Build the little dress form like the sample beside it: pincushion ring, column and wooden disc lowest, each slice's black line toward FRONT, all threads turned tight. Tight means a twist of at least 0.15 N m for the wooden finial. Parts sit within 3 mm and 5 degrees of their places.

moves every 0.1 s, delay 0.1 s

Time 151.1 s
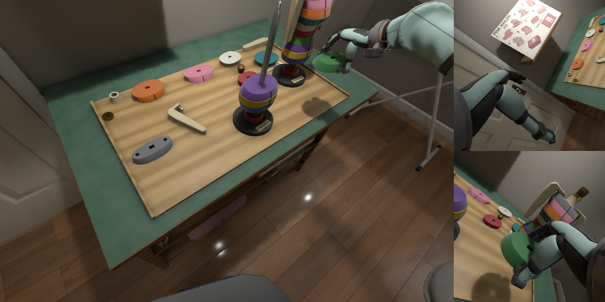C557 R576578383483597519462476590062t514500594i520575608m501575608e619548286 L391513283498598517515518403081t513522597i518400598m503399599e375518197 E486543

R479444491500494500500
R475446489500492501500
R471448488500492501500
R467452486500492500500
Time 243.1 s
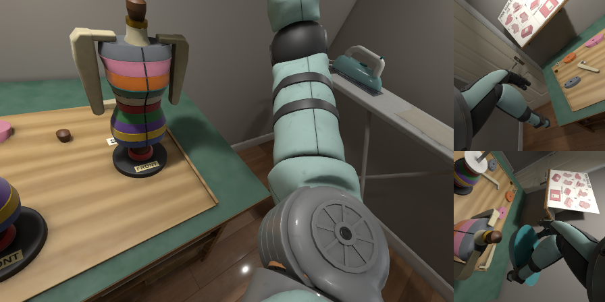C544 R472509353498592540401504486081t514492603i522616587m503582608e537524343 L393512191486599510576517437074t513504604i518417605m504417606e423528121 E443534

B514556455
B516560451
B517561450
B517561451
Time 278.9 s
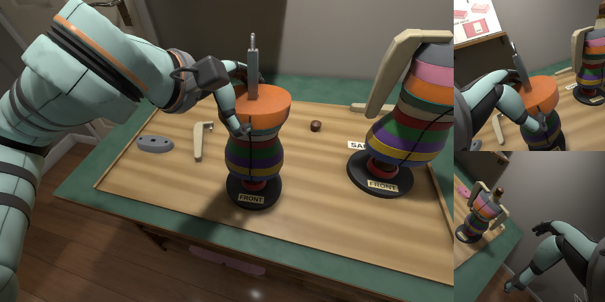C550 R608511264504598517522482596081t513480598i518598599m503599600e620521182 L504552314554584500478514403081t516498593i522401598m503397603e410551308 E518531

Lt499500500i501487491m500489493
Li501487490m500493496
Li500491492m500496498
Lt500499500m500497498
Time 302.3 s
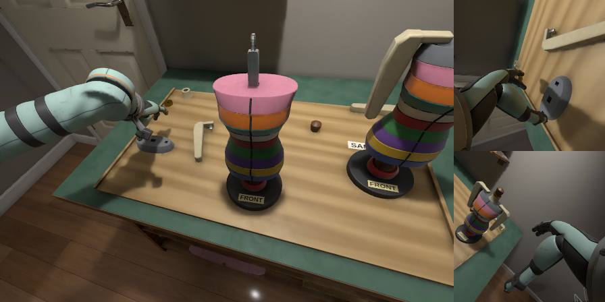C550 R608511264504598517522482596081t513480598i518598599m503599600e620521182 L437593355461592510462494408081t512497605i522389591m504416605e383552288 E518531

hold
hold
L499509499
L499519499501501501500
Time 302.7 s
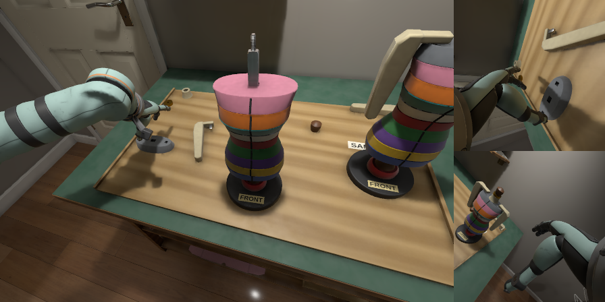C550 R608511264504598517522482596081t513480598i518598599m503599600e620521182 L437593355461592510462494408081t512497605i523380582m504416605e383552288 E518531

L499525499
L499526499
L500523499
L500516499
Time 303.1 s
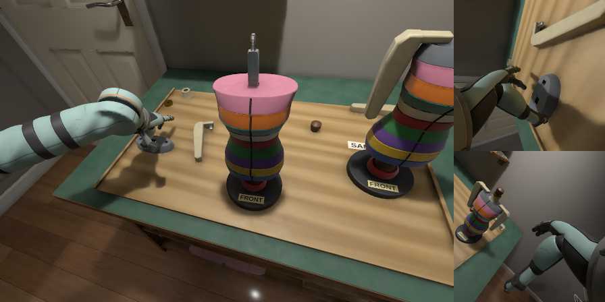C550 R608511264504598517522482596081t513480598i518598599m503599600e620521182 L437604356460591511461494408081t512497605i523380582m504416605e383557288 E518531

L500507498
hold
hold
Lm500501501
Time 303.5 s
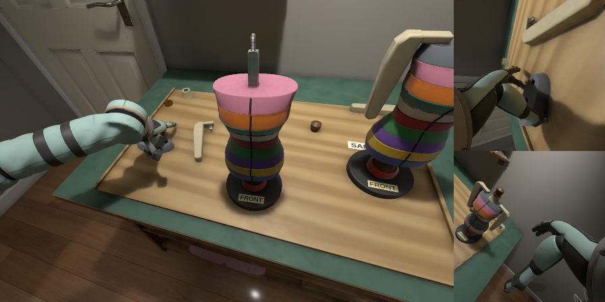C550 R608511264504598517522482596081t513480598i518598599m503599600e620521182 L437608355460591511461494408081t512497605i523380582m503415605e384559288 E518531

Li499504505m500507501
Lm500511500
hold
Li500501501
Li500499499m500504500
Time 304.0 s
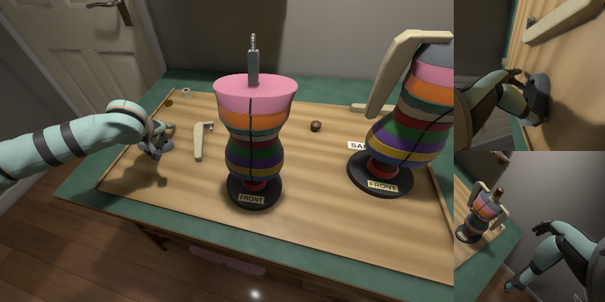C550 R608511264504598517522483596081t513480598i518598599m503599600e620521182 L437608355460591511461494408080t512497605i522383586m503425605e384559288 E518531

Li500499499m500505499
Li500501500m500506499
Li499500500
Li500501501m500503500
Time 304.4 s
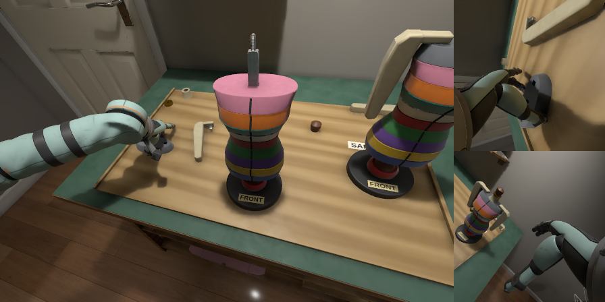C550 R608511264504598517522482596081t513480598i518598599m503599600e620521182 L437608355460591511461494408078t512497605i522384586m503430604e384559288 E518531

Lm500504499
Lm500505499
Lm500506499
Lt500498500
Lt500499500i501497496m500493500
Lt500499500m500490501
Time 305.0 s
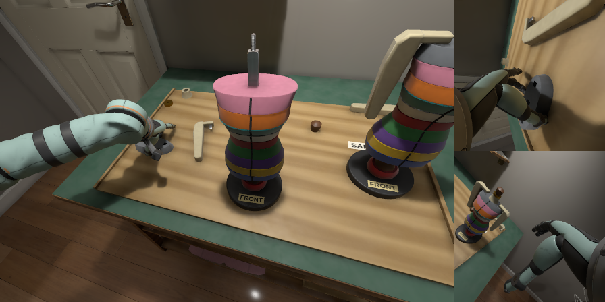C550 R608511264504598517522482596081t513480598i518598599m503599600e620521182 L437608355460591511461494408078t512499605i522384587m503434604e384559288 E518531

Li501496495m501490501
Lm500489500
Lm500490499
hold
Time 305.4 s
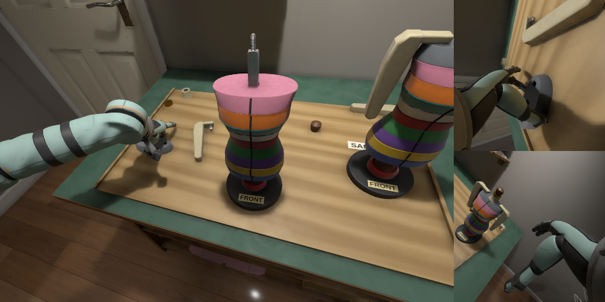C550 R608511264504598517522482596081t513480598i518598599m503599600e620521182 L437608355460591511461494408081t512498605i523380582m504423605e384559288 E518531

hold
Lm500499500
hold
hold
Lm500500501
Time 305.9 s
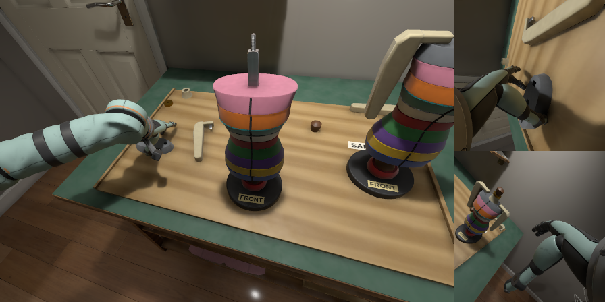C550 R608511264504598517522482596081t513480598i518598599m503599600e620521182 L437608355460591511461494408081t512498605i523380581m503416604e384559288 E518531

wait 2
L499489500
L499479500m500501501
L500472499
L500470498
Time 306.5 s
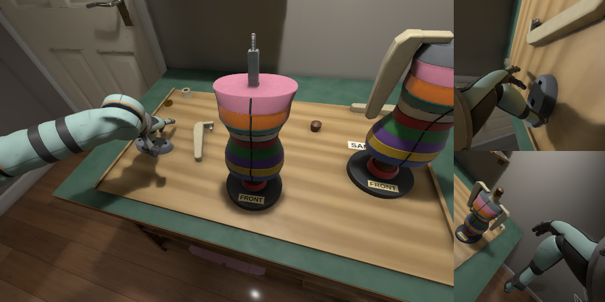C550 R608511264504598517522483596081t513480598i518598599m503599600e620521182 L437605355460591511461494408081t512498605i523380581m503415605e383557287 E518531

L500474499
L500482499
L499490499
hold
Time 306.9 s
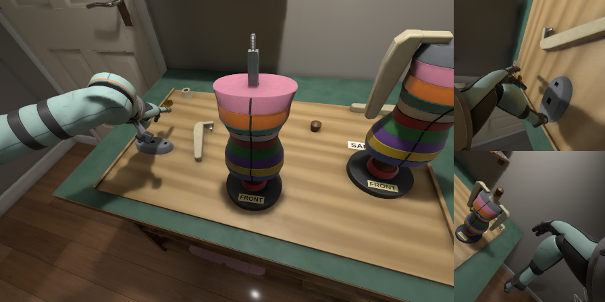C550 R608511264504598517522482596081t513480598i518598599m503599600e620521182 L437594355460591511461494408081t512498605i523380581m503416606e383552288 E518531

hold
hold
hold
L500508498
L499518497499499500500
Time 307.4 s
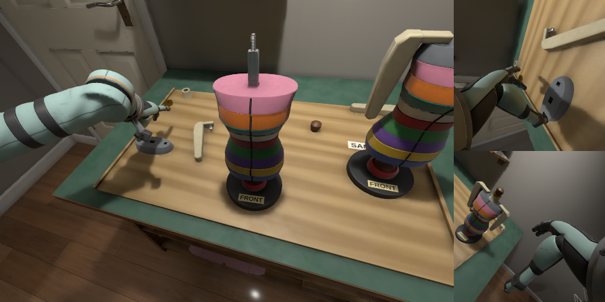C550 R608511264504598517522482596081t513480598i518598599m503599600e620521182 L437594355460591511461494408081t512498605i523380581m503416606e383552288 E518531

L499525497
L499526497
L499522497
L499515498
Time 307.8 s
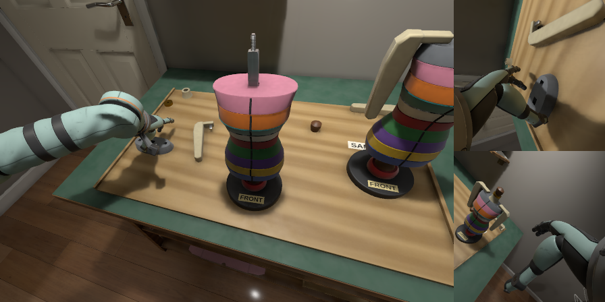C550 R608511264504598517522483596081t513480598i518598599m503599600e620521182 L437605354460591510462493408081t512498605i523380581m503416606e383556287 E518531

L500506499
hold
Lm500499500
hold
Li499504504m500506499
Lm500511500
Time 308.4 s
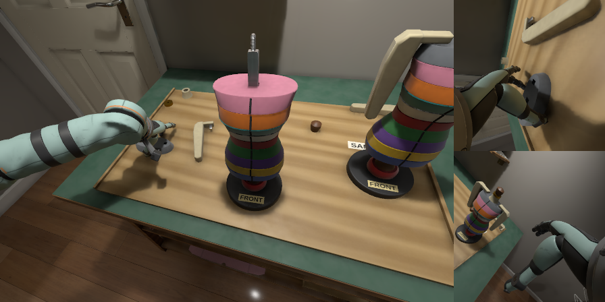C550 R608511264504598517522482596081t513480598i518598599m503599600e620521182 L437608354460591510462493408081t512498605i523380581m503416606e383559287 E518531

Li499503504m499508501
Li499502503m499511499
Li500501501m500511499
Lm501510498
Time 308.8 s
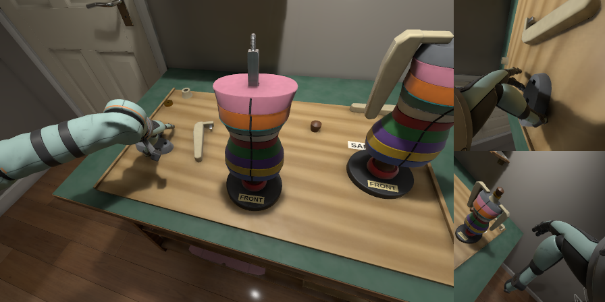C550 R608511264504598517522482596081t513480598i518598599m503599600e620521182 L437608354460591510462493408081t512498605i522383586m503426606e383558287 E518531

Lm501510498
Lm501510497
Lm500510497
Lm500510496
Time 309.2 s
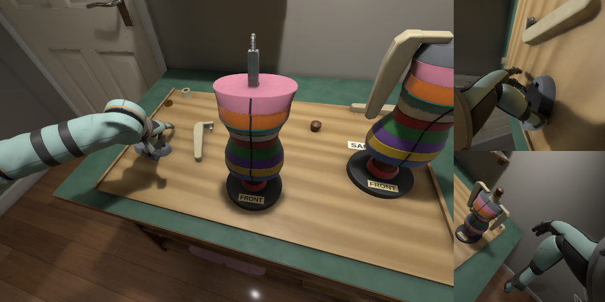C550 R608511264504598517522482596081t513480598i518598599m503599600e620521182 L437608354460591510462493408078t513501604i522384586m504438603e383558287 E518531

Lm500510496
Lm500509496
Lm501509496
L500499500
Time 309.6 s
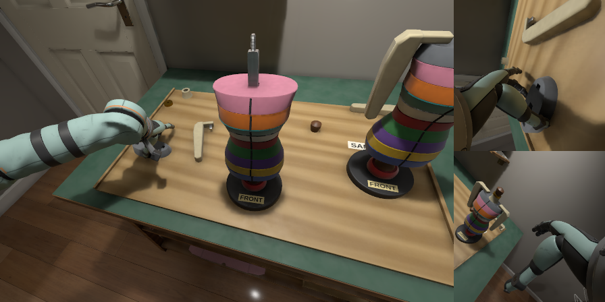C550 R608511264504598517522482596081t513480598i518598599m503599600e620521182 L437608354460591510462493408078t513504604i522384586m503442602e383558287 E518531

L501499502500503499500
L502499504500507499500
L502499503500511500500
L502499501501515500500
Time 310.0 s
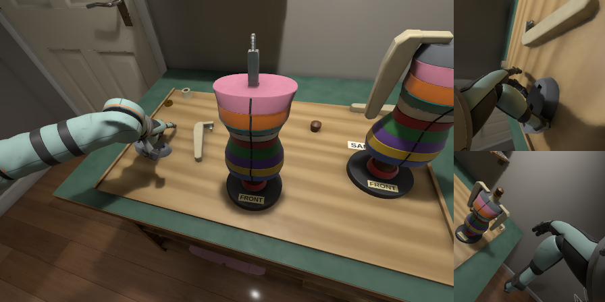C550 R608511264504598517522482596081t513480598i518598599m503599600e620521182 L438608356462592513456494411079t513506603i522384586m504444600e383559287 E518531

L502499500501517500500
L501499500500518500500
L501499500500518500500
L501499500500518500500
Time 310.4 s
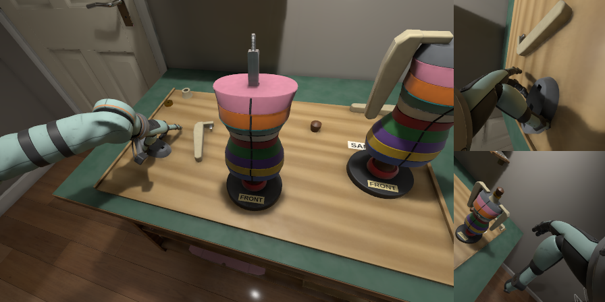C550 R608511264504598517522482596081t513480598i518598599m503599600e620521182 L439608356466591523434494425079t513506603i522384586m504444600e381556285 E518531

L500499500500518500500
L500499499500518500500
L500499499500518500500
L500499499500518500500
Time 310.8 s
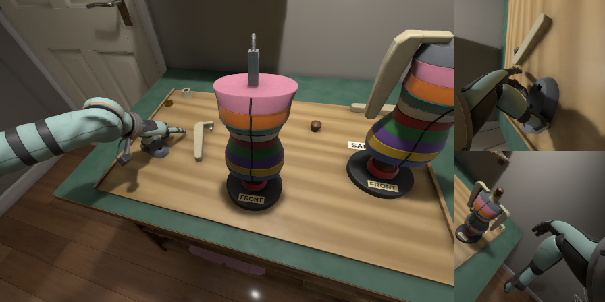C550 R608511264504598517522482596081t513480598i518598599m503599600e620521182 L439608357473591531416494446079t513506603i522384586m504445600e379553282 E518531

L499499499500519500500
L499499499500519500500
L499499500500518500500
L500499500500518500500
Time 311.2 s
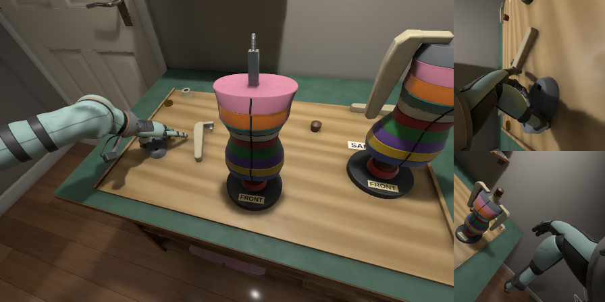C550 R608511264504598517522482596081t513480598i518598599m503599600e620521182 L440608357482591537405494468079t513506603i522384586m504445600e378552281 E518531

L500499499500519500500
L499499499500519501500
L499499499500518501500
L499499500500518500500
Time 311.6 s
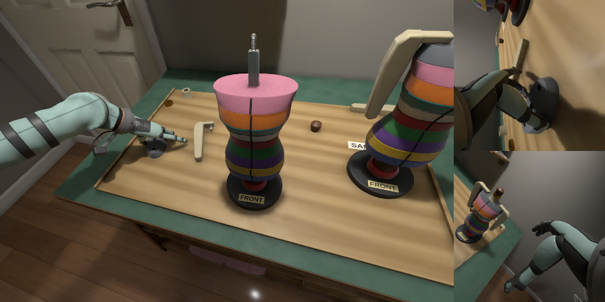C550 R608511264504598517522482596081t513480598i518598599m503599600e620521182 L440608357493591540400494495079t513506604i522384586m504445600e379555282 E518531

L499499500500519500500
L498499500500519500500
L498499500500518500500
L499499500501518501500
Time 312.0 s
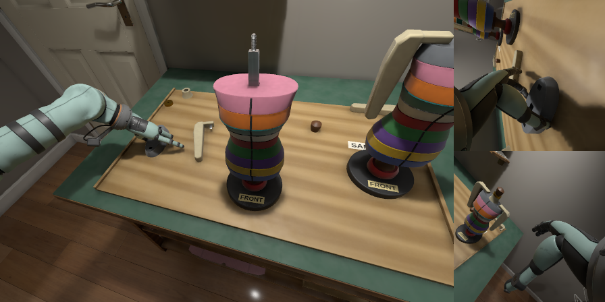C550 R608511264504598517522482596081t513480598i518598599m503599600e620521182 L440608357506591540404494527079t513506604i522384586m504445600e381560284 E518531

L499499501501518501500
L498499501500518500500
L498499501500518500500
L498500501500518501500
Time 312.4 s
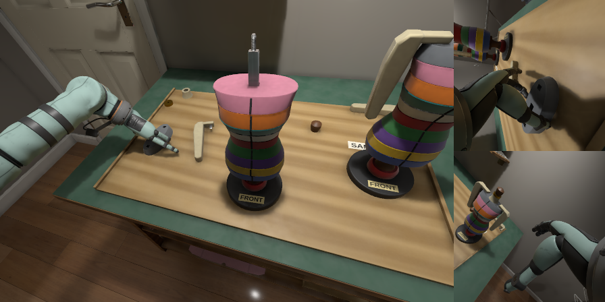C550 R608511264504598517522482596081t513480598i518598599m503599600e620521182 L440608358516591538413494550079t513506604i522384586m504445600e385564289 E518531

L498500501500517501500
L499499501500516501500
L499499501500514501500
L499499501500512500500
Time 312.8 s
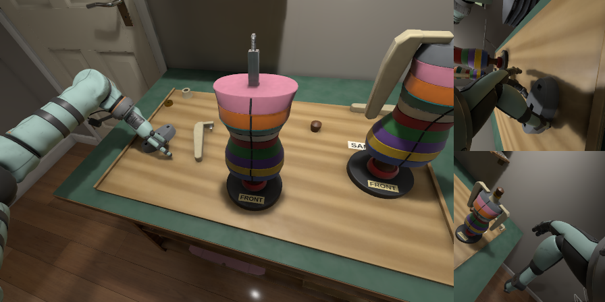C550 R608511264504598517522482596081t513480598i518598599m503599600e620521182 L439608358525591532432494573079t513506604i522384586m504445600e391565294 E518531

L499500500500509500500
L499499500500506501500
hold
L500500499
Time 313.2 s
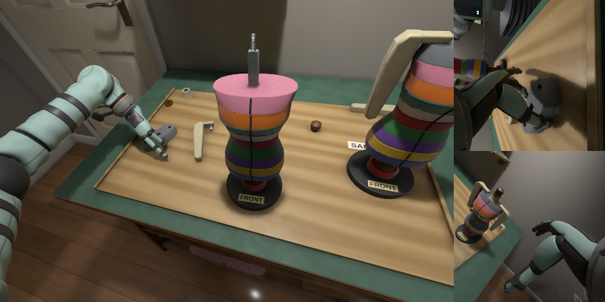C550 R608511264504598517522482596081t513480598i518598599m503599600e620521182 L439608359529591529441494580078t513505604i522384586m504445600e395565297 E518531

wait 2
L500499499t500497500m500503499
Lt500501500m500501500
Li500499499m500499500
L499498499t500502500i500498498m500498500
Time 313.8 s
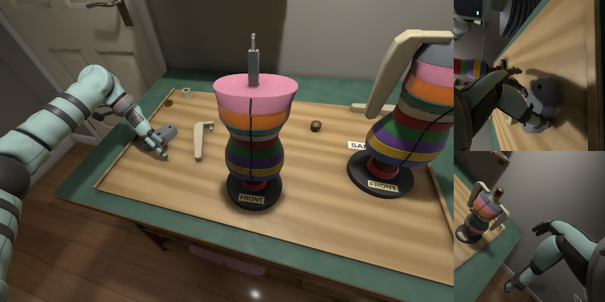C550 R608511264504598517522482596081t513480598i518598599m503599600e620521182 L439608359529591528441493581079t514506604i522384586m504444600e395565297 E518531

Lt500502500m500497500
L500496499t500504499i499500500m500495501
L500488499t500509497i498504503m500482504
L500480499t500508496i497505504m500475504
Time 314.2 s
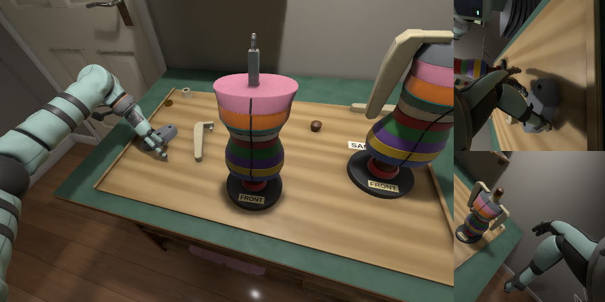C550 R608511264504598517522483596081t513480598i518598599m503599600e620521181 L439607359529591528441494580081t513509604i522382584m504441600e395565297 E518531

L500474498i497505503m500472501
L500471498i498504502m500479498
L500476499t501501500m500487498
L500483499
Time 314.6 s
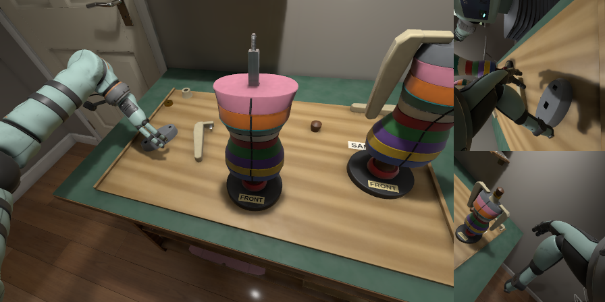C550 R608511263504598517522482596081t513480598i518598599m503599600e620521181 L439597359529591529441493580081t513516600i518389589m504411604e394560298 E518531

L500491499t501500500
Lt499499500
Li500501501
Lt500499500i500502502
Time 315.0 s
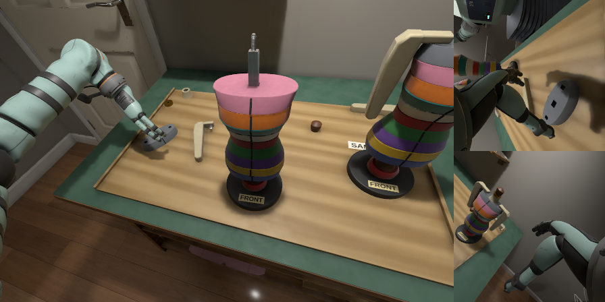C550 R608511264504598517522483596081t513480598i518598599m503599600e620521181 L439593359529591529441493580081t514517600i518390589m504405603e394558298 E518531

Lt501500500i500503503
Li500504504
Li500505504
Li500505504
Li500505503
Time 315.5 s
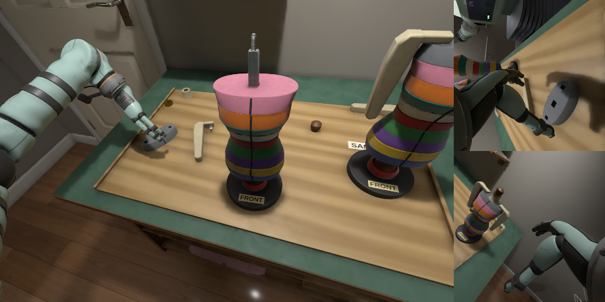C550 R608511264504598517522482596081t513480598i518598599m503599600e620521181 L439593359529591528441493580081t514516600i518394594m504405603e394558298 E518531

Li500505503
Li500504503
Li500504503
Lt499500500i500504503
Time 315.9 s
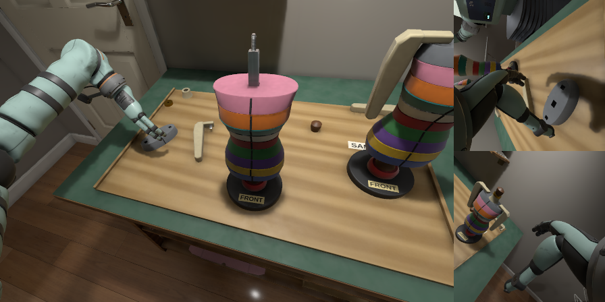C550 R608511264504598517522482596081t513480598i518598599m503599600e620521181 L439593359529591528441494580081t514516600i518400597m504405603e395558298 E518531

Li500504503
Li499504502m500507501
Lt499498501i497504502m500532496
Lt499496503i496505503m500550480
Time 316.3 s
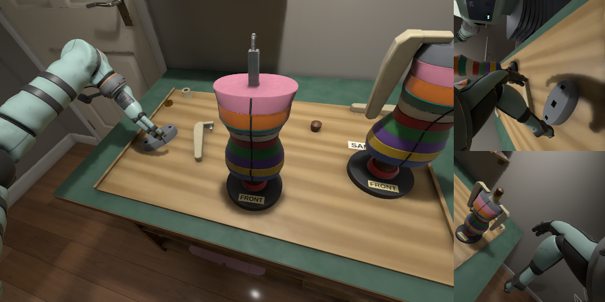C550 R608511264504598517522482596081t513480598i518598599m503599600e620521181 L439593359529591528441494580081t514516600i518404601m504405603e394558298 E518531

Lt499495503i496505502m501547462
Lt500496502m503526465
Li499502501
hold
